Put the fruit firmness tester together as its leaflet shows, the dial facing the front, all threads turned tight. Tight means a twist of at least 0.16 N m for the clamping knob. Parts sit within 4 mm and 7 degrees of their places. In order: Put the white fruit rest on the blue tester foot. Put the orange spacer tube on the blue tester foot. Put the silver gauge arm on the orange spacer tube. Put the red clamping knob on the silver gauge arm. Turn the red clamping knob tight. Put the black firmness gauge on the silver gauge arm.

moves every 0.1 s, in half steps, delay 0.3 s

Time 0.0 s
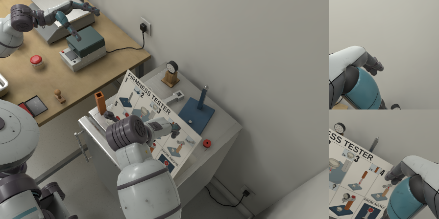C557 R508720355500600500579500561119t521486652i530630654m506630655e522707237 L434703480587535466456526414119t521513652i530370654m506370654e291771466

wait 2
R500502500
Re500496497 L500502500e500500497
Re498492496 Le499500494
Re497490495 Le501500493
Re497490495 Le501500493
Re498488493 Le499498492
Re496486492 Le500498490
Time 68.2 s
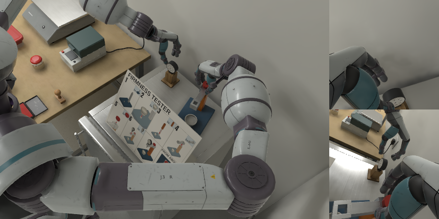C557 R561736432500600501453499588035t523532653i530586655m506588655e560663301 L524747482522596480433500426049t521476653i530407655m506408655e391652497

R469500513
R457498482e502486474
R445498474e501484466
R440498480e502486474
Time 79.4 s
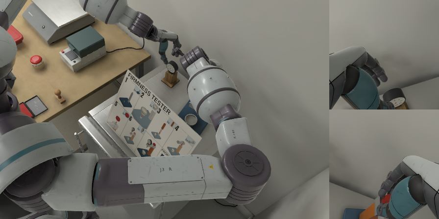C557 R561737436500600501583500556022t521540654i531575654m507588655e559664307 L524747483522596480433500426049t521476653i530407655m506408655e391652496

Rt502499498i499507499m500500498
Rt501481499i499519500m500507499
Rt499479499i500523501m499508499
Rt499480500i500518501
Rt500493500i500506500
Ri500499500
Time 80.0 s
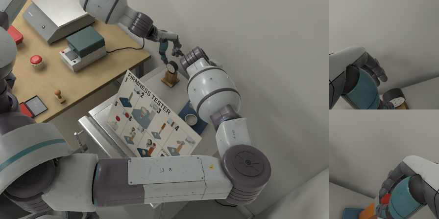C557 R561737435500600501583500556030t522536653i530582654m506590654e559664307 L524747483521596480433500426049t521476653i530407655m506408655e391652496

Ri500498500m500499500
Rt500501500
hold
hold
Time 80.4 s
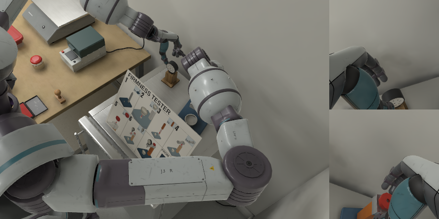C557 R562737435500600500584500555059t521518653i530598654m505597654e559664307 L524747482521596480433500426049t521476653i530407655m506408655e391652496

R500500500500498500500t500503500i500497500m500497500
R500500500500496500500t500505500i500495500m500496500
R501500499500496500500m500496500
Rt500504500i500495500m500496500
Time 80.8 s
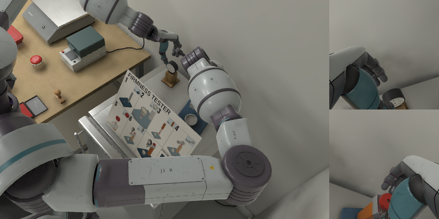C557 R562737435500600500584500555057t521519653i530597654m505596654e559664307 L524747482521596480433500426049t521476653i530407655m506408655e391652496

Rt500503500i500495500m500496500
Rt500503500i500495500m500496500
Rt500503500i500495500m500496500
Rt500503500i500495500m500501500
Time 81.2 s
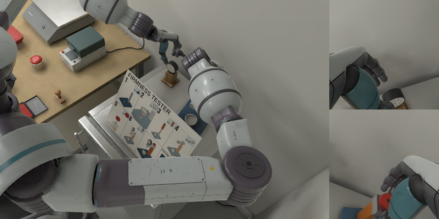C557 R562737435500600500583500556047t521524653i530591654m506591654e559664306 L524747483521596480433500426049t521476653i530407655m506408655e391652496

Rt500503500i500495500
Rt500503500i500495500
Rt500503500i500495500
Rt500503500i500501500
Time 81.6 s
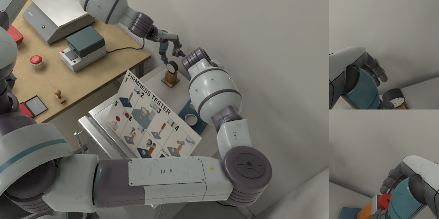C557 R562737435500600500583500556039t522527653i530585654m506589654e559664306 L524747483521596480433500426049t521476653i530407655m506408655e391652496

Rt500503500i500501499
Rt500503500
Rt499503500
Rt499503500i500502500
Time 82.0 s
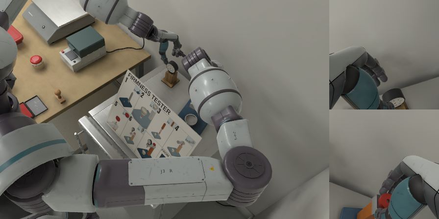C557 R562737435500600500583500556035t522531653i530581655m506590654e559664306 L524747483521596480433500426049t521476653i530407655m506408655e391652496

Rt499503500
Rt500503500
Rt499504500i500502500
hold
Rt500503499i500499500m500499500
Rt501513496i500491498m500495499
Rt502525492i500483496m501491498
R501500501500502500500t502528490i500484495m501490497
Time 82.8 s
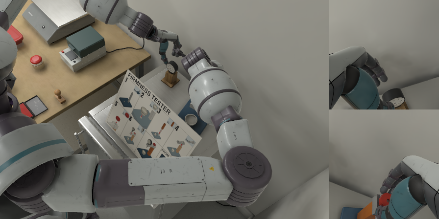C557 R562737435500600500583500556032t522535654i530585654m506590654e559664306 L524747482521596480433500426049t521476653i530407655m506408655e391652496

R501500501500512500500t502529490i499485496m501489497
R501500501499522501500t502530488i499485495m500488496
R501500501499528501500t503531488i499484495m500486496e500496527
R503500500500528500500
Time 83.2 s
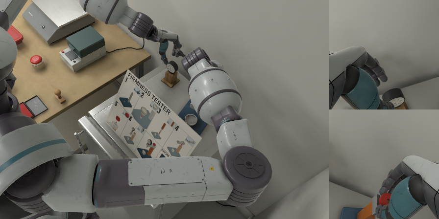C557 R562737435500600500583500556027t523537653i530580653m506590654e559664306 L524747482521596480433500426049t521476653i530407655m506408655e391652496

R501500499500520500500
R503500497
Rt510531489i499486496m499483495
hold
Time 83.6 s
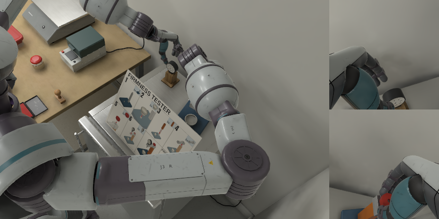C557 R562737435500600501591500542027t518538652i530578653m507592655e559664311 L524748483521596480433500426049t521476653i530407655m506408655e391652497

R504500496499506501500
R503500497499520501500
R503500497499534501500t511532488
R503500497497542503500
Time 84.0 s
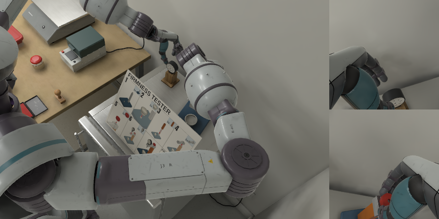C557 R562737436500600501592499539027t518538653i530578654m506592655e559664312 L524747483521596480433500426049t521476653i530407655m506408655e391652497

R503500497497542503500e492500544
R504500496497530500500
R503500494497516500500t516532488i499488495
hold
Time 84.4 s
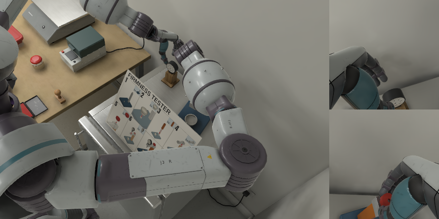C557 R562737436500600501597500523028t516538652i530578654m506593656e559665316 L524747483521596480433500426049t521476653i530407655m506408655e391652497

Rt507526490i498487495m502484494
Rt499516494i499490497m501488496
R501500493499500501500t499505498i500497499m500496499
R500500494499496501500t499499500i500501500m500501500
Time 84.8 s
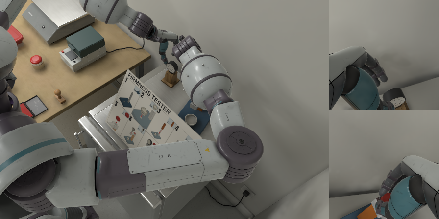C557 R562737436500600500599500510018t529546651i531576653m504591655e558665321 L524747483521596480433500426049t521476653i530407655m506408655e391652496

R500500494500482500500t499499500
R501500493501466501500t499499500i500501500m500502500
R501500493501450501500t499499500i500501500e508492444
R501500493500438500500t498497500i500503500m500503500
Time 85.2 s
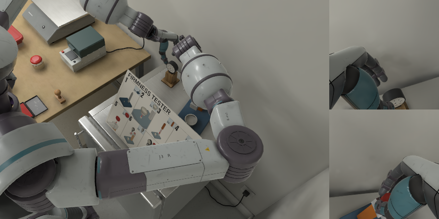C557 R562737436500600499599500512019t529544651i531577653m504591655e558665321 L524747483521596480433500426049t521476653i530407655m506408655e391652496

R500498494500432500500t495488501i499509501m501506500
R500500494501434501500t492482502i499512501e506496437
R500500497503456503500t490481501i499508501m501502499
Rt495490501m501498500
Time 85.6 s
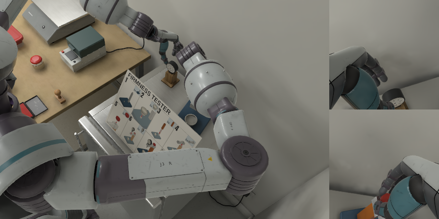C557 R562737436500600499591500542024t530542651i531580653m504593655e559664311 L524747482522596480433500426049t521476653i530407655m506408655e391652496

Rt498497500i500501500
Rt499501500i500501500m501497500
R501500499500500500500t499503500i500499500
R505498494t500505500i500496500m500495499
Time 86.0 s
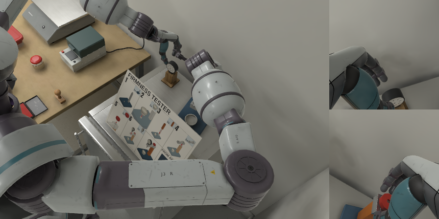C557 R562737435500600500573500568051t522523653i530590654m505597655e560663304 L524747482521596480433500426049t521476653i530407655m506408655e391652497

R510498493t500506500i500494500m500493500
Rt500509500i500492500m500491500
Rt499511500i500496500m500490500
Rt500509500i500496500m500495500
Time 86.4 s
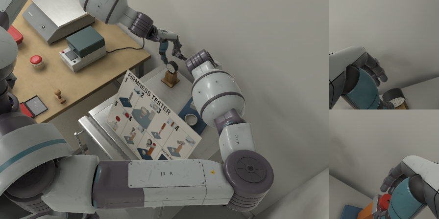C557 R562737435500600500573500568047t522524653i530589654m506593655e560663303 L524747483521596480433500426049t521476653i530407655m506408655e391652497

Rt500498500i500496500m500500499
Rt500508498i499495499m500496498
Rt501518495i499490497m500492497
R500500500t502527492i499485495m500490497
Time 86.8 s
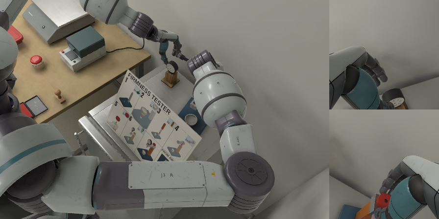C557 R563737434500600500573500568032t522531654i530583655m506586655e560663302 L524747482521596480433500426049t521476653i530407655m506408655e391652496

Rt502523493i500488496m500491497
Rt501517496i500492498m501492498
R501500499500502500500
R501500501500516500500
R501500501500530500500m500492498
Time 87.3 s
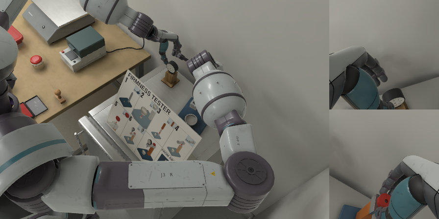C557 R563737434500600500573500568030t522533653i530581654m505586654e560663302 L524747483521596480433500426049t521476653i530407655m506408655e391652497

R501500501499538501500t501518495i500490497
R503500500499538501500t503521495i500490497m500490497e497498533
R501500499499524501500t505523494i499489497m500488496
Rt507524493i499490497m500487496
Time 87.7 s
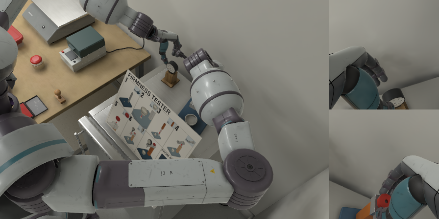C557 R563737435501600501582499558030t520533653i530580654m506587655e560664304 L524747483521596480433500426049t521476653i530407655m506408655e391652497

Rm500486495
R501500496499502499500t508524493
hold
hold
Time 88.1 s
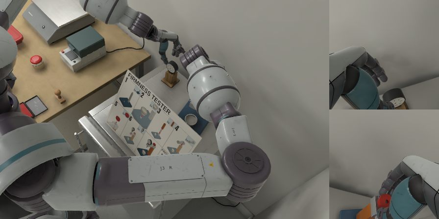C557 R563737435500600500589500546030t518533653i530578654m506588656e559664309 L524747483521596480433500426049t521476653i530407655m506408655e391652496

R503498497499502501500t506518495i499492497m500489496 L504512496t500497500i500503500m500503500
R503496497t502506499i500497499m500496499 L507524493500498500500t500495499i500503499m500502499
Rt500499500i500501500m500501500 L508536491t501491499i500505499m500503499
L510534493t500499500i500501500m500501500
